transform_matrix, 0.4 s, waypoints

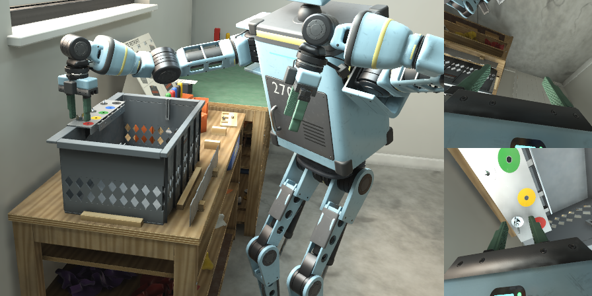R 645 -372 253, 0 1 -100, -50 87 1, 44. L 367 249 382, 16 -13 -98, 62 78 0, 110. Base. Camera 1143 991 703, -57 -74 -36, -80 60 5
right matrix: -0.865 -0.502 -0.003 0.645 -0.502 0.865 0.006 -0.372 -0.001 0.007 -1.000 0.253; gripper: 0.044
left matrix: -0.765 0.623 0.161 0.367 0.610 0.782 -0.127 0.249 -0.205 0.001 -0.979 0.382; gripper: 0.110
base: 0.000 0.000 0.000

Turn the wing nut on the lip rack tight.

right matrix: -0.134 -0.991 -0.004 0.645 -0.991 0.134 0.004 -0.372 -0.004 0.005 -1.000 0.253
left matrix: -0.765 0.623 0.162 0.367 0.610 0.782 -0.127 0.249 -0.206 0.001 -0.979 0.383
